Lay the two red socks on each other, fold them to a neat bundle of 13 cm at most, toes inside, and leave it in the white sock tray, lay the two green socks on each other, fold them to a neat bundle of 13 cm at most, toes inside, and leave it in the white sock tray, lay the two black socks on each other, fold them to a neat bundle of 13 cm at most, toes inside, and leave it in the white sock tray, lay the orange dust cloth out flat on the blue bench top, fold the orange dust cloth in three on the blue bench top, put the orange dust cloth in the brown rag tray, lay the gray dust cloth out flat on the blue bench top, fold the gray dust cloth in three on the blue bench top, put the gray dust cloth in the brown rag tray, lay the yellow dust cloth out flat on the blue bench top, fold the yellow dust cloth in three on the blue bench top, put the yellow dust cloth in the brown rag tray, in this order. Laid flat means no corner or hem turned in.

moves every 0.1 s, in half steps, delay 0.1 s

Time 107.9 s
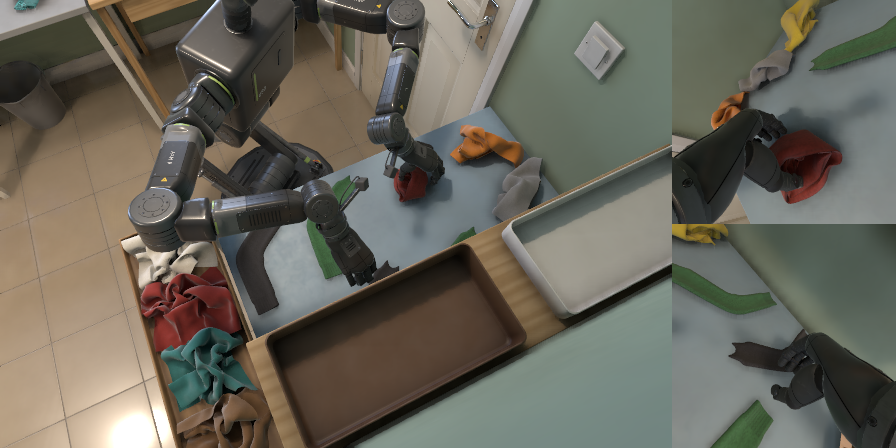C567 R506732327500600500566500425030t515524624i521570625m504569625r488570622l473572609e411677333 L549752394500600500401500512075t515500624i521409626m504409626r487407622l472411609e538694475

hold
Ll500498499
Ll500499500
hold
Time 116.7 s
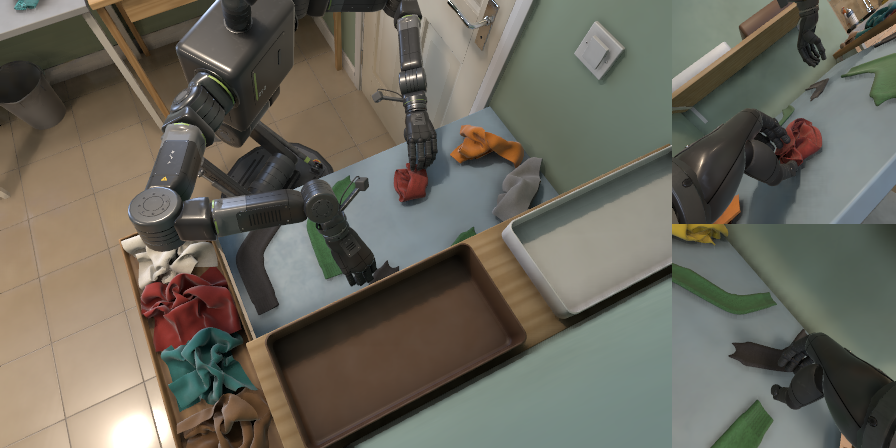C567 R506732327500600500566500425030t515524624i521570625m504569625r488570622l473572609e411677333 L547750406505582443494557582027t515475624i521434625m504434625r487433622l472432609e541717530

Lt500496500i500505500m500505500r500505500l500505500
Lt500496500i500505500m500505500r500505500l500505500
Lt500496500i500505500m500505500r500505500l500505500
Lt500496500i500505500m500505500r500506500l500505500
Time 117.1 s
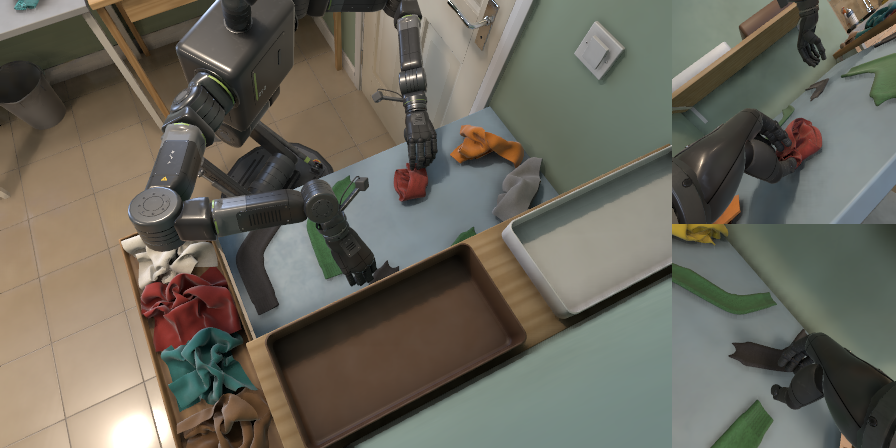C567 R506732327500600500566500425030t515524624i521570625m504569625r488570622l473572609e411677333 L547750406505582443494557582015t515471624i521440626m504441625r487440622l472439609e541717530

Lt500496500i500506500m500505500r500506500l500505500
Lt499495500i500506500m500505500r500506500l500505500
Lt499495500i500506500m500505500r500506500l500505500
Lt500495500i500506499m500505500r500506500l500505500
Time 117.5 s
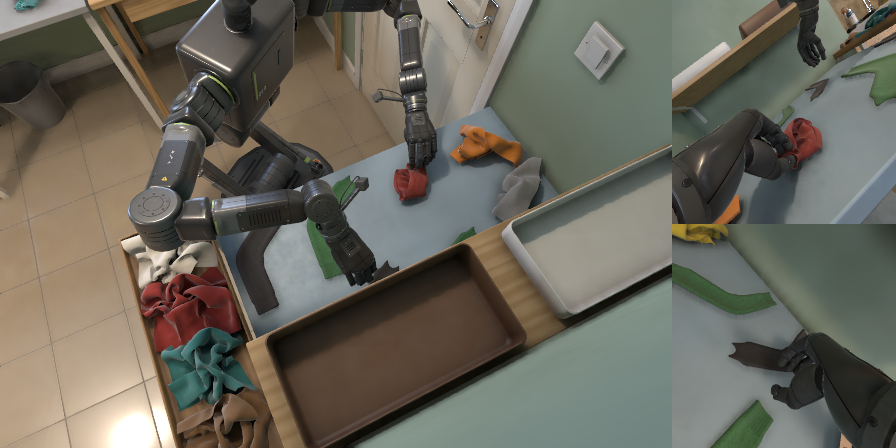C567 R506732327500600500566500425030t515524624i521570625m504569625r488570622l473572609e411677333 L547750406505582443494557582003t515465624i521447626m504447626r487447622l472445609e541717530

Lt500495500i500506499m500505500r500506500l500505500
Lt500495500i500505499m500506500l501505500
Lt500494500
Lt500492499
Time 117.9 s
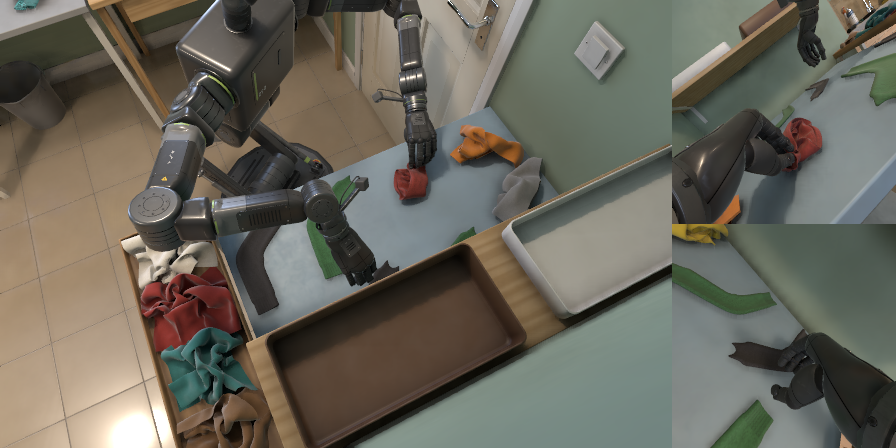C567 R506732327500600500566500425030t515524624i521570625m504569625r488570622l473572609e411677333 L547750406505582443494557582000t515463625i522450626m504452626r487453622l472450609e541717530

Lt501489497i499506498m500503498
Lt502478491i498512495m500506496
Lt504468485i497517492m501509494
Lt504466484i497518491m501509495
hold
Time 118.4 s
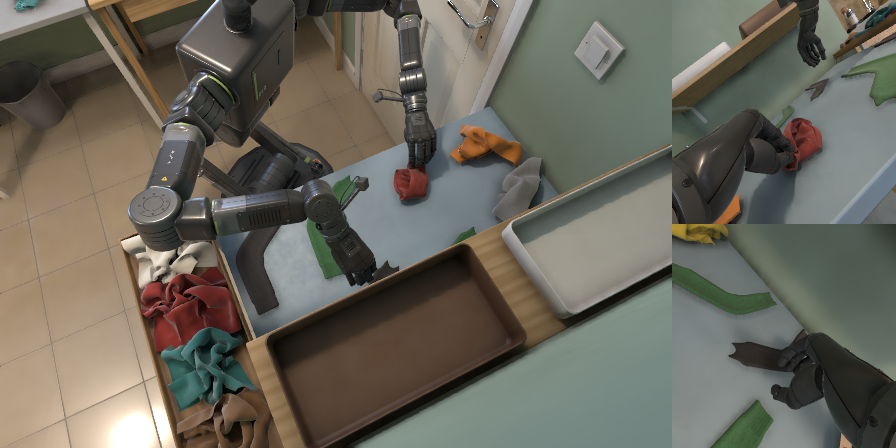C567 R506732327500600500566500425030t515524624i521570625m504569625r488570622l473572609e411677333 L547750406505582443494557582000t514460624i522451625m505453625r487453622l473452609e541717530

hold
Lt506472486
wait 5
L498488500502500500500
L498478500506500501500
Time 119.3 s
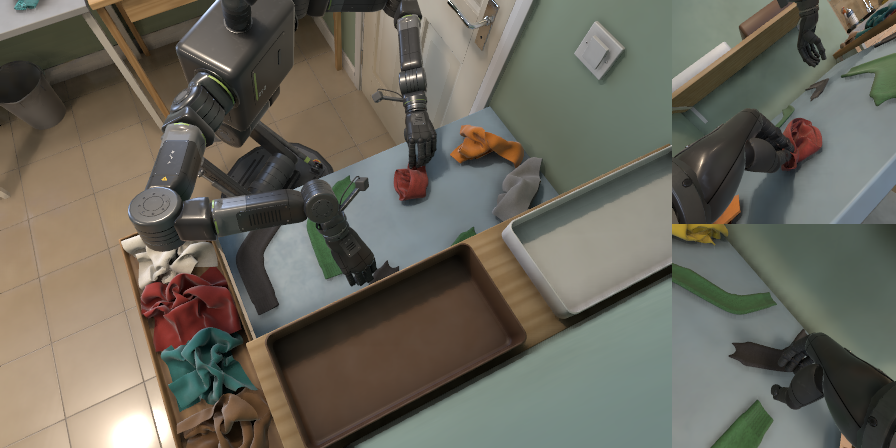C567 R506732327500600500566500425030t515524624i521570625m504569625r488570622l473572609e411677333 L547750406505582443494557582000t513456624i522451625m502453626r487453622l473452609e541717530

L498466496510498501500
L499462494512496501500
L499462490512496501500
L501464488514496501500
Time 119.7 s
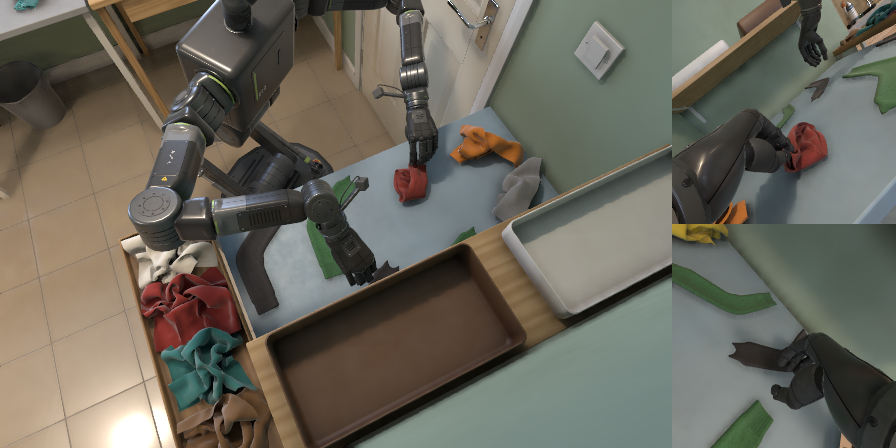C567 R506732327500600500566500425030t515524624i521570625m504569625r488570622l473572609e411677333 L547744404505586449492552585000t513456624i522451625m502453626r487453622l473452609e543711527

L502466484514494501500
L500466482516494502500
L500470478516492502500
L501470474516492502500e509462455
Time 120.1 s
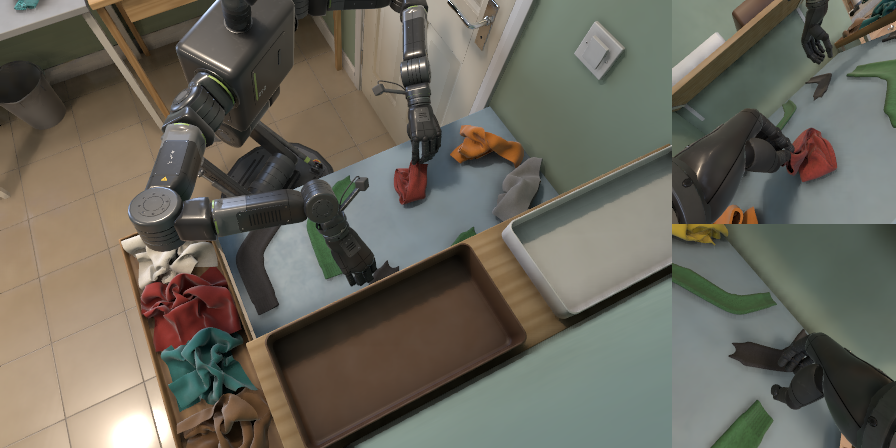C567 R506732327500600500566500425030t515524624i521570625m504569625r488570622l473572609e411677333 L547738401505591458489542590000t513456623i522451625m502453626r487453622l473452609e545705521

L499474470516490502500
L499474468516490502500
L499478468516490502500
L501480468514490503500
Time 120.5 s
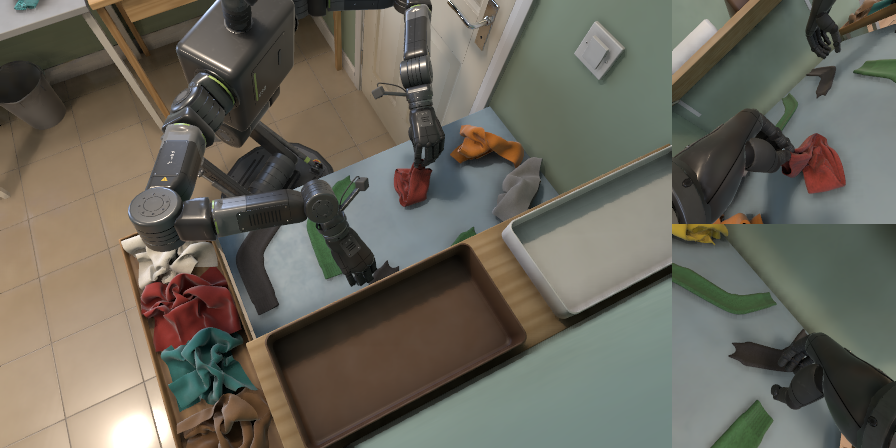C567 R506732327500600500566500425030t515524624i521570625m504569625r488570622l473572609e411677333 L547734395506595469482532593000t513456623i522451625m502453626r487453622l473452609e546699510

L501486474512492503500
L500490482508494501500
L499494492504496500500
hold
